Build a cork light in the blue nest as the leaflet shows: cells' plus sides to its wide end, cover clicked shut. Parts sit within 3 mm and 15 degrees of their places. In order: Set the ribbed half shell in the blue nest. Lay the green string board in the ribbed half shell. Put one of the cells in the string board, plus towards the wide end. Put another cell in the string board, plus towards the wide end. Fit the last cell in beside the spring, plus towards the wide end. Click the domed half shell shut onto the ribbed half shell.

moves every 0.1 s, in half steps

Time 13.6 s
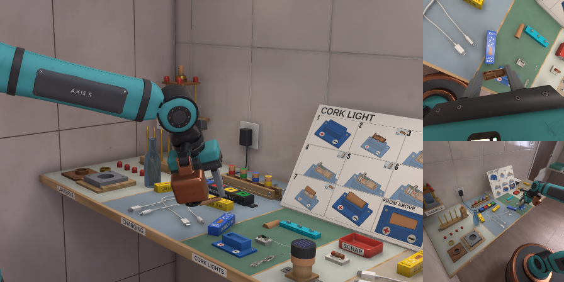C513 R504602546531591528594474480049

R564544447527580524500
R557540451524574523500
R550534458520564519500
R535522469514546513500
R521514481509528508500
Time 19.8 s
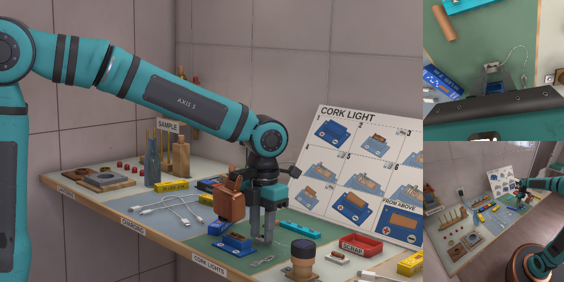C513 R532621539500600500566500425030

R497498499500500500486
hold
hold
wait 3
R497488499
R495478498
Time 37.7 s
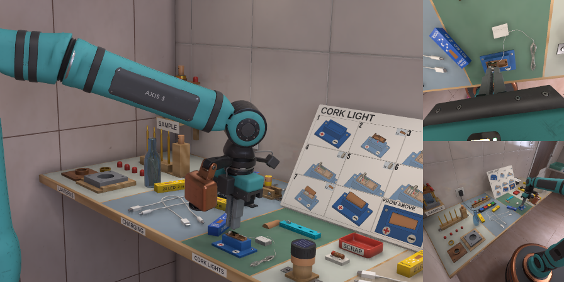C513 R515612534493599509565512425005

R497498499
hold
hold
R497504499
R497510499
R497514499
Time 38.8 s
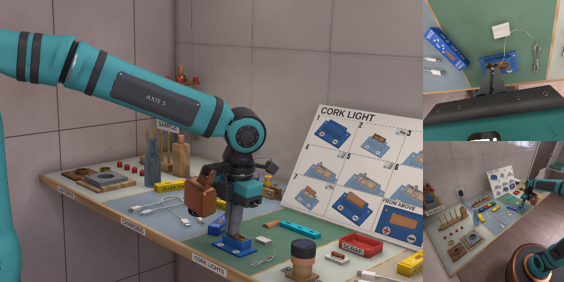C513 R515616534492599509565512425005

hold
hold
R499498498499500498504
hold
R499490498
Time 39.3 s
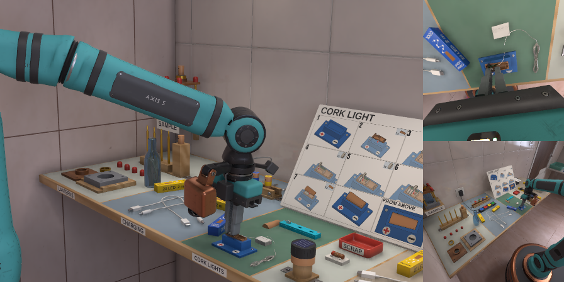C513 R515616534493599508565511425008

R498478501500498500500
R509474508502486499500
R526480522502464495500
R546488536501442493506
R556492546500428491500
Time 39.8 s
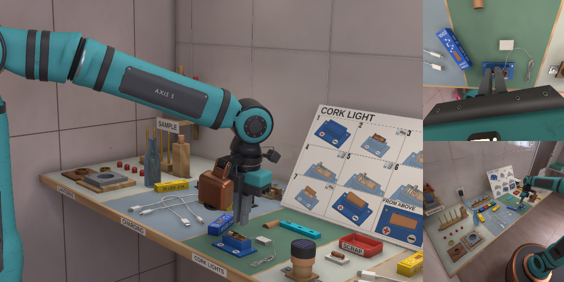C513 R521612539494600507583509445014

R563492550500422491500
R564492551500418491500
R564492551500418491500
R565496553501418493500
R564500551501418493500
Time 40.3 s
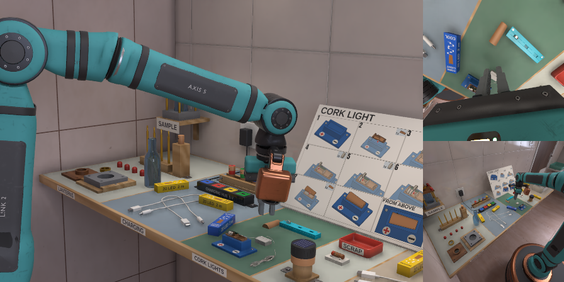C513 R537611552497600503599503509014

R564506551499418494500
R560512549498424492500
R555520545499432494500
R542522534500446496500
R526520522498462497500
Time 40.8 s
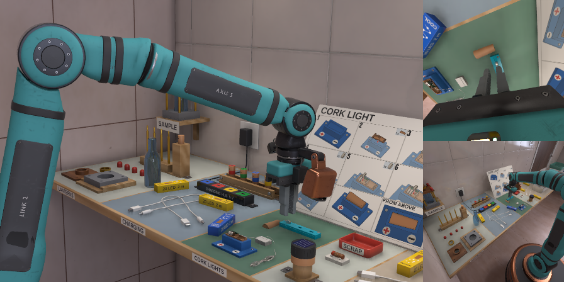C513 R550615562499600501579500561014

R513512511499480498500
R503504505
hold
hold
hold
R499504498
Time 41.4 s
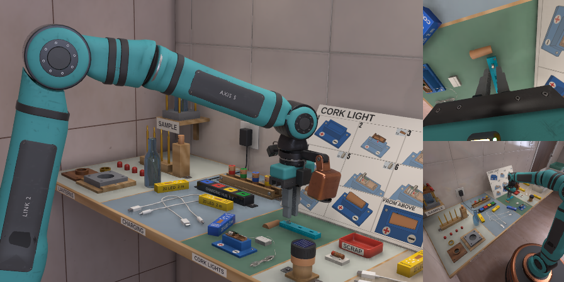C513 R551617563500600500575500566014

R499512498
R499516498
R497514499499498498500
R497508499
hold
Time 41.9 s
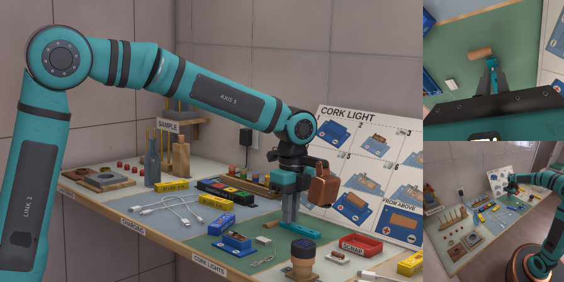C513 R551620563500600500575500566014

hold
R497496499500500500486
hold
hold
hold
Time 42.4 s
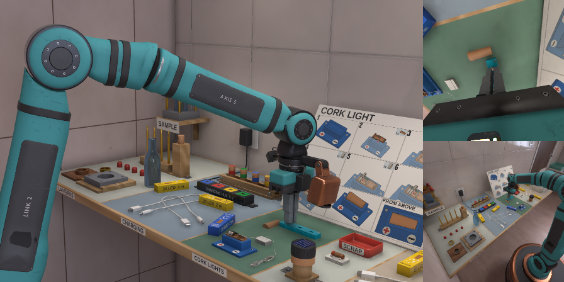C513 R551620563500600500575500566004

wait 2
R499484498
R496470498502504499500
R480460486502522499500
R463458471500542500500
R448460456500564500500
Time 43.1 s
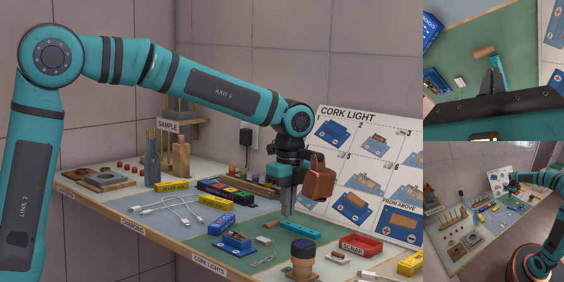C513 R548615561500600500583500556004

R438466448500576500500
R432474444500582500500
R432478444498582501500
R432480444499582503500
R433484443499582503500
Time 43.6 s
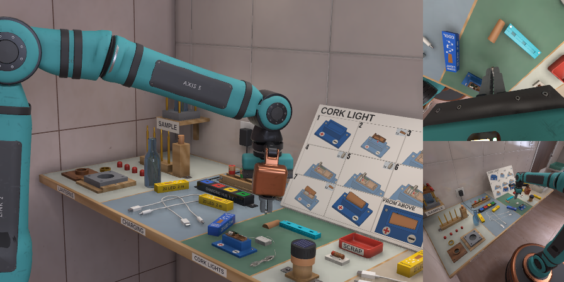C513 R533609548500600500600500493004

R432492444500582500500
R433500446500582500500
R439510449500576500500
R448518456498566501500
R461522467498546501500
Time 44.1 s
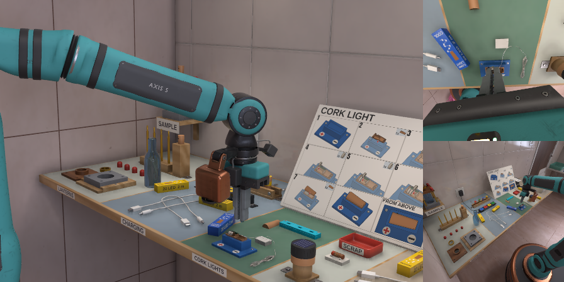C513 R519610536500600500576500435004

R475516480500530500500
R487508489
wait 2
R497498499500500500500
hold
R497502499
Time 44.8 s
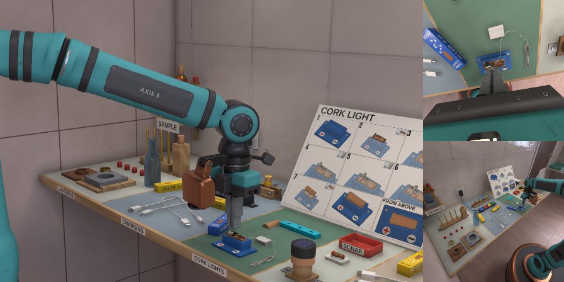C513 R516612533500600500566500425004

R498508501
R497512502
R497508502
R495504503
R497506502
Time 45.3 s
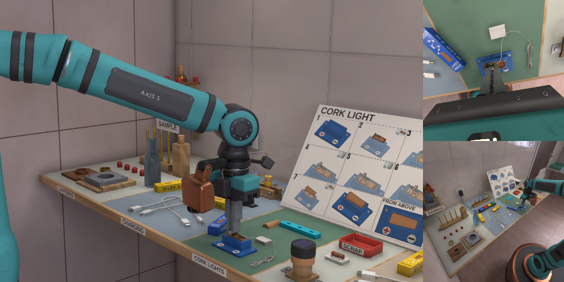C513 R515615534500600500566500425004

R497510499
R499512498
R497510499
R497508499
hold
hold
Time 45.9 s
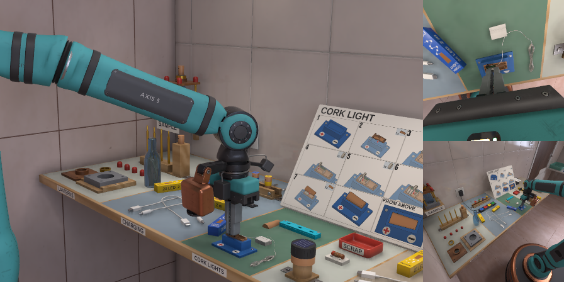C513 R515616534500600500566500425004

R497508499499500503510
hold
hold
hold
R497502499
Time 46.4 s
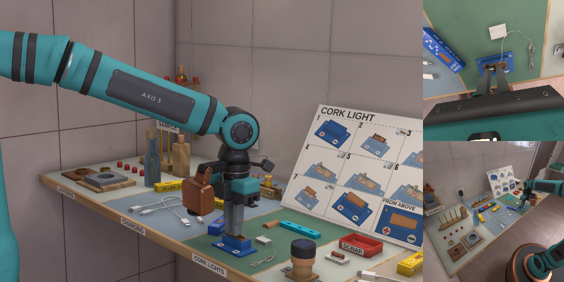C513 R515616534499600500566500425014

R497494499
R496488505
R489488513
R487494514501502497500
R492506509
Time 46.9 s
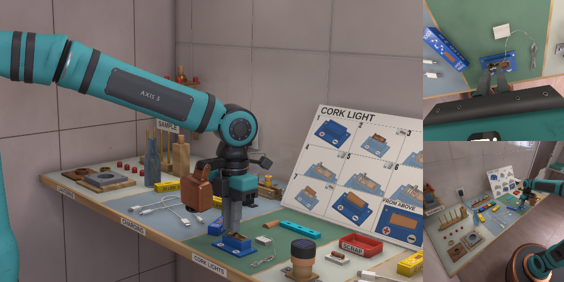C513 R514615536499600500566500425014

R497510502
hold
hold
hold
R497490499
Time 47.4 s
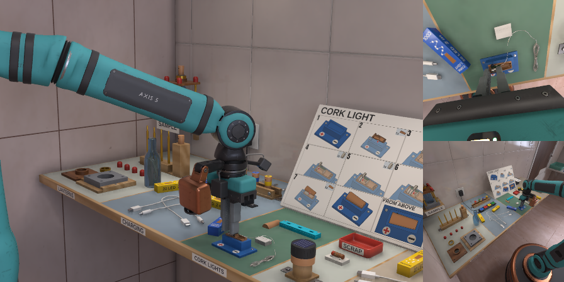C513 R514616536500600500566500425014

R500478500500496500500
R508468509500482500500
R517466522500464500540
R530474536500446500540
R537482546500432500540
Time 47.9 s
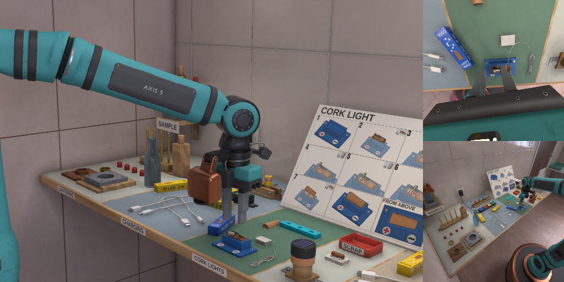C513 R517610540500600500580500440042

R541490548500426500500
R542492550500424500500
R540496551500424500500
R540498551502424499500
R540502551502424499500
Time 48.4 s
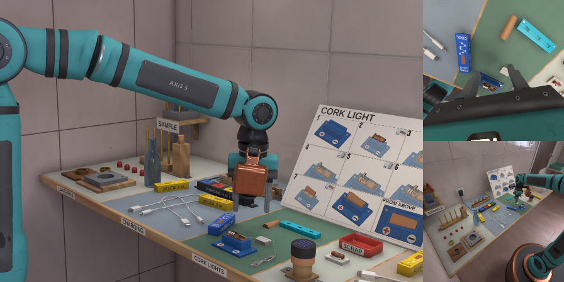C513 R527609552500600499600500498060

R539506549502426499500
R542514550502426499500
R539522549502426499500
R536530544499434498500
R527532535499444498500
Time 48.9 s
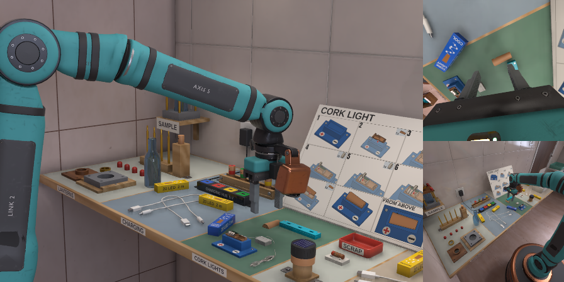C513 R537614564500600500583500556060

R519528526502462499500
R511518515502476499500
R506508506
R501500502500496500500
hold
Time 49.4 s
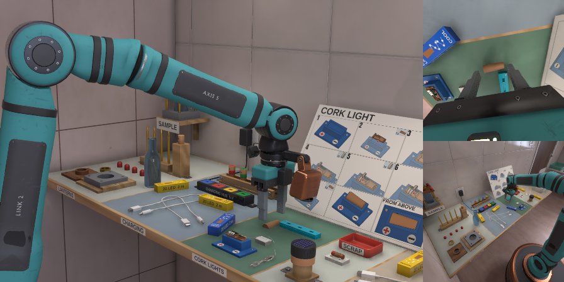C513 R541619568500600500570500571060

hold
hold
R497498499
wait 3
R499510498
R499522498502502499500
R499526498
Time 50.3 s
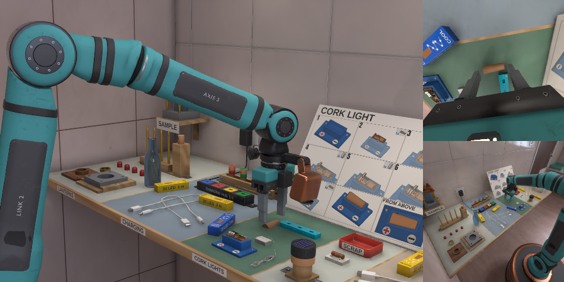C513 R541621568500600500571500571060

R499520498
R497512499
hold
hold
hold
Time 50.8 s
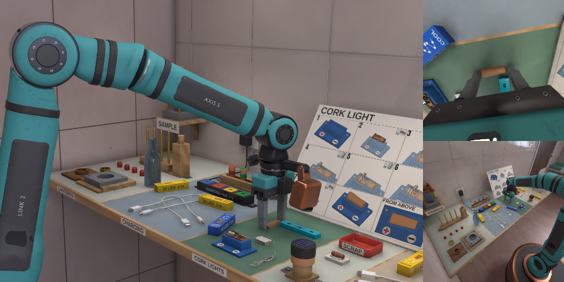C513 R541624568500600501571500570060

R499496498499500498486
hold
hold
R497498499
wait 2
R497486499
R497472499
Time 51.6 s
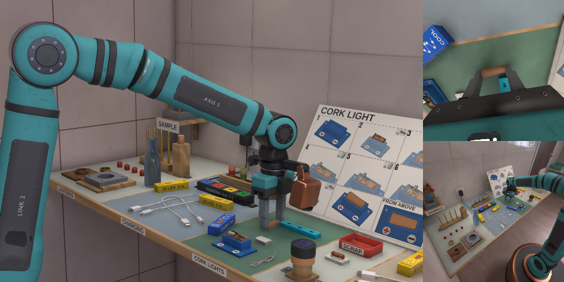C513 R541624568501600500571500570050

R494452494500508500500
R489440485500520500500
R477442467500542500500
R467450454500562500500
R460464445500574500500
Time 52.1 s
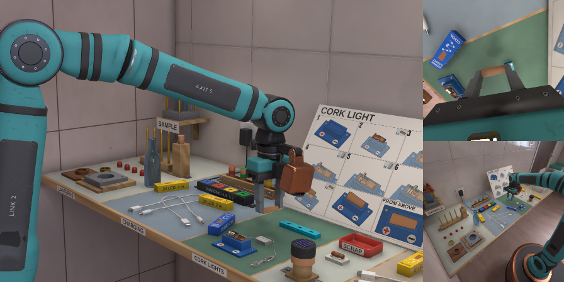C513 R537612562501600500586499551050

R459472443500578500500
R458480441498578501500
R459484443498578501500
R459490443498578501500
R459496443500578500500
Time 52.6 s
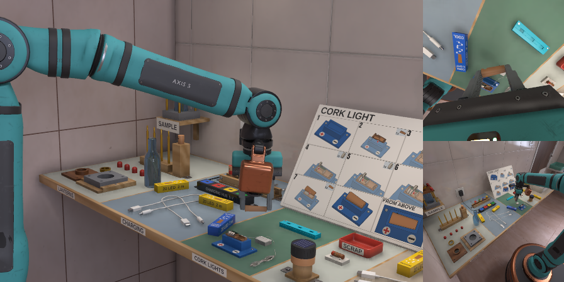C513 R528608549500600499599499488050

R459502443500578500500
R460506442500576500500
R463514447500570500500
R467518454500562500500
R474518466498544501500
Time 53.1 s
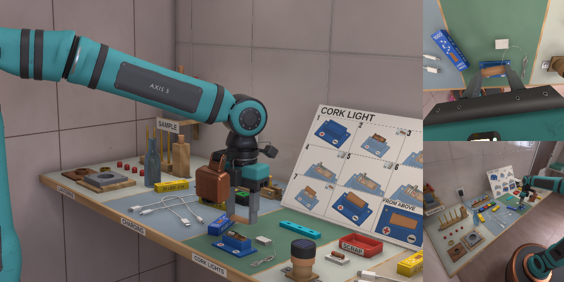C513 R519610536500600500575500434050

R483512478498528501500
R491506489500514500500
hold
R497498499
hold
hold
